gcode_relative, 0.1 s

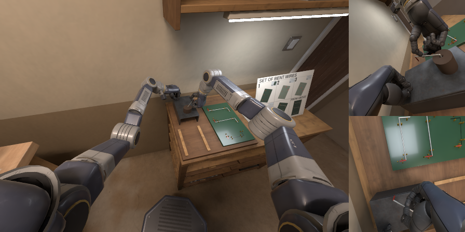R 678 -43 117, 39 68 -62, -32 -53 -78, 0, tips 18 38 106, 20 51 108, 6 44 71, -10 40 63, -21 39 57. L 715 53 99, 18 -24 -95, -55 78 -30, 0, tips 15 -49 121, 22 -54 127, 4 -49 124, -12 -51 122, -27 -53 109. Base. Camera 106 8 623, 65 7 -75, 10 -99 0

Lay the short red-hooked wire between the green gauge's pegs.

T1 G91 G1 X0.5 Y0.1 Z6.3 A-0.1 B-0.5 C0.0 S0.6
T1 M100 (thumb) 0.5 1.0 -0.5
T1 M100 (index) 0.2 -1.2 -0.9
T1 M100 (middle) 0.0 0.1 -0.9
T1 M100 (little) -0.2 0.2 -1.1
